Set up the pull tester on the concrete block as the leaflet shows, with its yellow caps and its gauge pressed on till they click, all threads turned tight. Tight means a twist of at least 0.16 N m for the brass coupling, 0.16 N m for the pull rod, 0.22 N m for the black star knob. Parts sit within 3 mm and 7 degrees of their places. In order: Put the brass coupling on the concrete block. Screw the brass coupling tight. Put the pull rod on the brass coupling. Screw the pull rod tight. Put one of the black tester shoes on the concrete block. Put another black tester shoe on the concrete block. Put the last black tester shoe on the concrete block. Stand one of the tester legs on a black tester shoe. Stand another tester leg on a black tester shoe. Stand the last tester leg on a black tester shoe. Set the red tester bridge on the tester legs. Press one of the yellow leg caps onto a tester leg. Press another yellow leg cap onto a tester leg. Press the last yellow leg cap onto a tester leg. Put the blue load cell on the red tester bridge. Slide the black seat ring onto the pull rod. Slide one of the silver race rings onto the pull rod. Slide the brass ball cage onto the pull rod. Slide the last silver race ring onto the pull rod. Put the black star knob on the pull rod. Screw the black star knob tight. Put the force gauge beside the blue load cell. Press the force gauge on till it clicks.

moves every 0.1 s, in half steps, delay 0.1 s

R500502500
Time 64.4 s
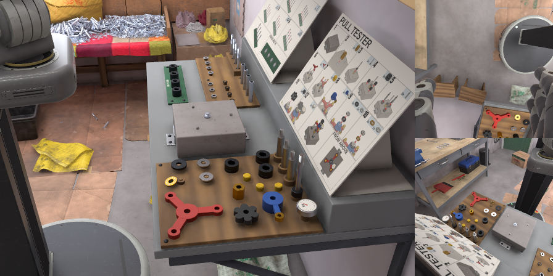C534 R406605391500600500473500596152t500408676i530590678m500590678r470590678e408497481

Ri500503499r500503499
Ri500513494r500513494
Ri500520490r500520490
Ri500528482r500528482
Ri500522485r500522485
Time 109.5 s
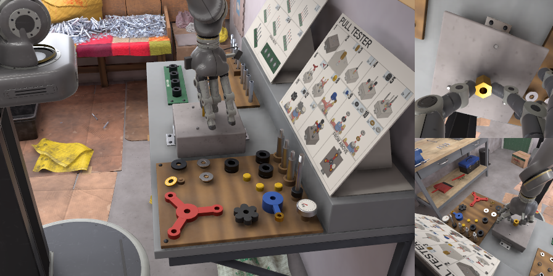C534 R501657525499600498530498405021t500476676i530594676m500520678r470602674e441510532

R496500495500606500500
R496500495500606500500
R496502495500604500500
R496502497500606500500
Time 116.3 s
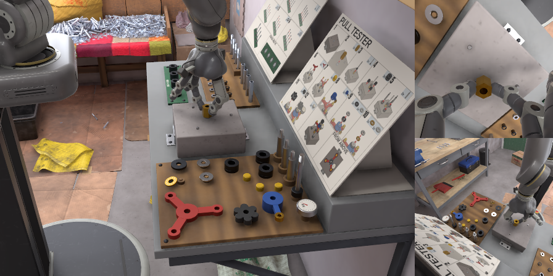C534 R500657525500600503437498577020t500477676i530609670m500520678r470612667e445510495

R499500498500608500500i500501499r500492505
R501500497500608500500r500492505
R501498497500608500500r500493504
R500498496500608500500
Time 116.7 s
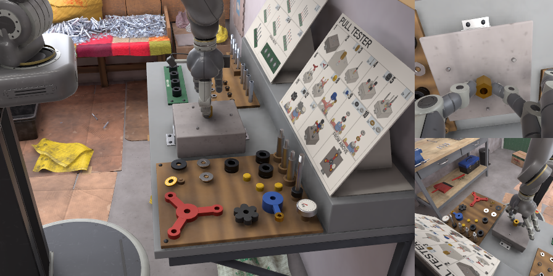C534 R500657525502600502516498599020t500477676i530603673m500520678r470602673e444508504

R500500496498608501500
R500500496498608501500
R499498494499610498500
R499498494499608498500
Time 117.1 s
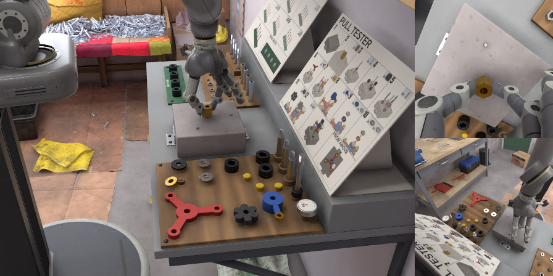C534 R500657525502600500585498553019t500477676i530603673m500520678r470598675e442507513

R501500493500608500500
R498500492500608500500
R498498492500608500500
R498500492501610502500
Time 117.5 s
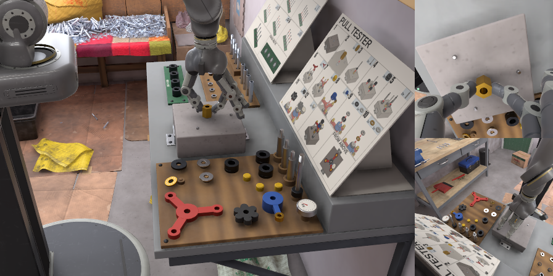C534 R501657525502600498596497471019t500477676i530603673m500520678r470598675e441507522

R497500493499610503500
R496500491498608501500
R496500491500608500500
R495500494500608500500
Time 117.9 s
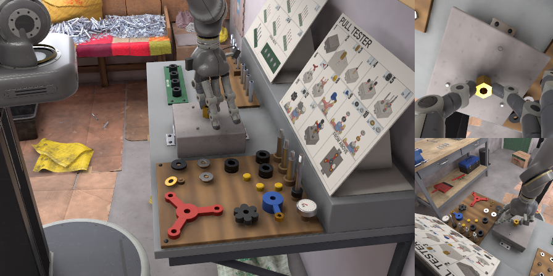C534 R501657525499600497530498405020t500477676i530603673m500520678r470598675e441510533

R495500494500608500500
R493500495500608500500
R493500495501606502500
R493500495501588502500
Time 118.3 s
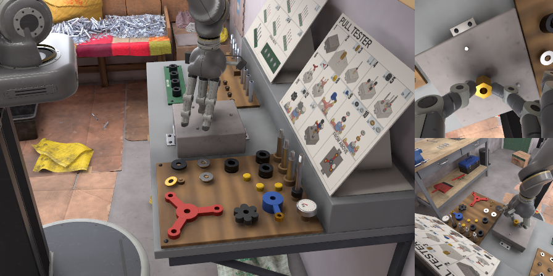C534 R501657525498600499458498409020t500477676i530603673m500520678r470598675e440512540

R494500496500564500500
R496500495498536501500
hold
hold
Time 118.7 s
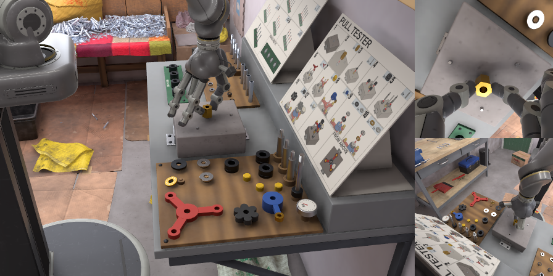C534 R500657525497600500420498440021t500476676i530603673m500520678r470598675e440515546

Rt500516494i500504498m500478491r500499500
Rt500505499i500501499m500492498
Rt500499500i500501500m500501500r500501500
R497498495t500498500i500499501m500502500r500501500
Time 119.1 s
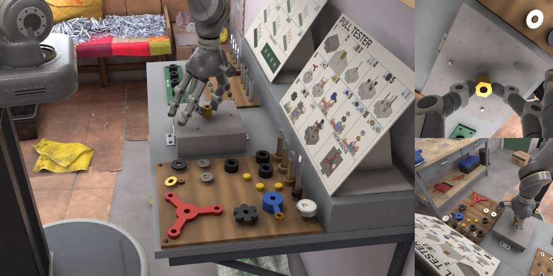C534 R501657525497600500420498440022t500476676i530605673m500521678r470597675e440515546

R497482495t500497500i500496503m500503500
R500464491t500497499m500504499
R514456473500490500500t500495499i500510493m500505500r500513492
R533458453500478500500t500502499i500523482m500499500r500526482
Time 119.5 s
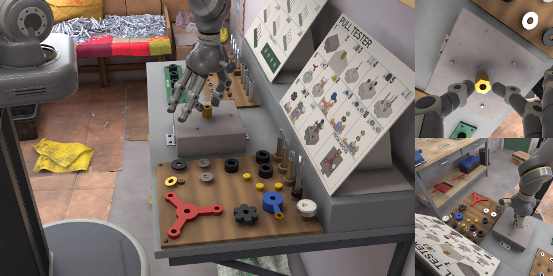C534 R501653524497600500419498441029t500472676i530601674m500524678r470598675e437512545

R549468432501468502500t500508498i500523483m500491498r500523484
R559480420499462503500t500503500i500517486m500497500r500515488
R562486417498460501500t500504500m500497500
R562486417500460500500t500504499i500505496m500493498r500500499
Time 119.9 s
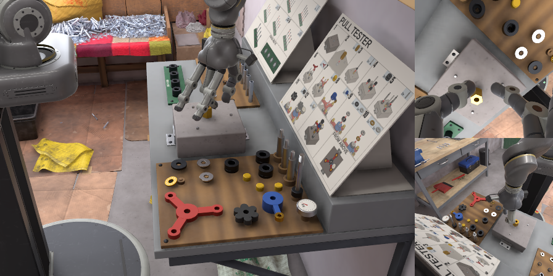C534 R513644508496600498438496422023t500475675i530619662m500521677r470623659e445513535

R561484415500460500500t500502501i500505495m500499501r500501499
R561486415499460498500t500504499i500504496m500493498r500499501
R562484417499460498500t500500501i500505496m500504502r500502499
R559484416499460498500m500503501
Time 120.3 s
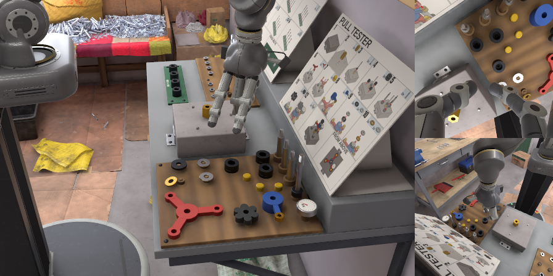C534 R527641490497600497466496406016t500478675i530619662m500517677r470623658e455518524

R561486415499462498500i500505496
R562484417499462498500i500504496
R562484417499460498500i500502498
R559486416499460498500
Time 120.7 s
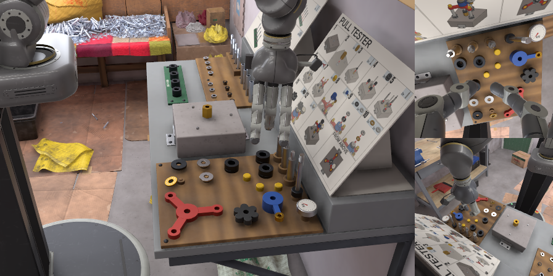C534 R541637471498600495496495400020t500477676i530624658m500521678r470625657e464526511

R557490417499462498500
R553496425499466498500
R535514452501478497500
R514530478501490497500
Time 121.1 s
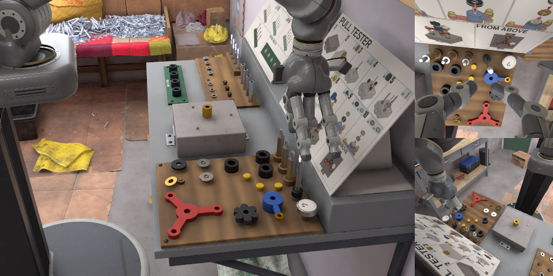C534 R553635456499600495522495403020t500477676i530625657m500521678r470625657e469533501

R504524494
hold
hold
R497500499499500498500
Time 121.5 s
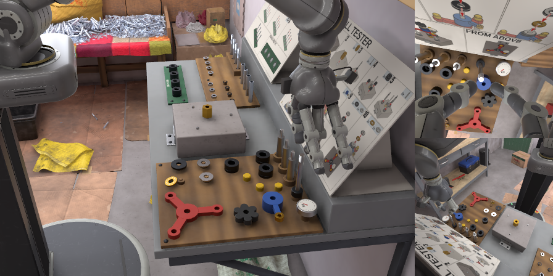C534 R555639453500600495527495404020t500477676i530625657m500521678r470625657e471537498

hold
hold
hold
hold
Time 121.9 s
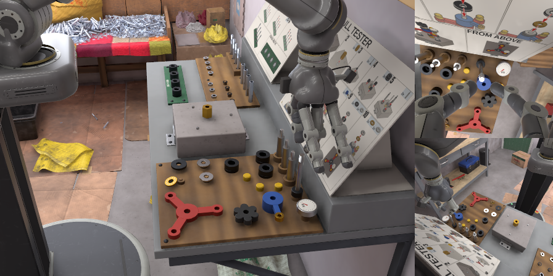C534 R555639454501600495527494404020t500477676i530625657m500521678r470625657e471536499

R499522498
R500542500
R499556498
R498558496
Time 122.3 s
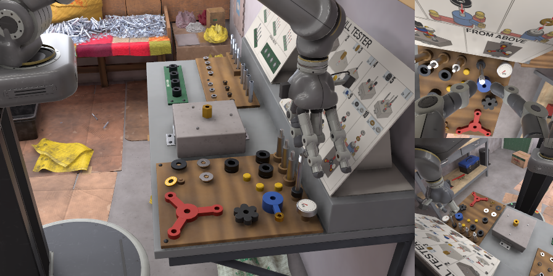C534 R555643454501600495526495404020t500477676i530625657m500521678r470625657e472538498

R498550496
R497540499t500504500m500495500
R497524499t500505500
Rt500505500m500495500
